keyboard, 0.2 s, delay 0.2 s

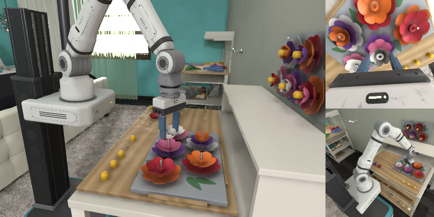R 24 279 602, 0 100 0, -68 0 -73, 53. Base. Camera 1148, 0 32 95, 100 -1 0

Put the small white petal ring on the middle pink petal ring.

> f5 x8
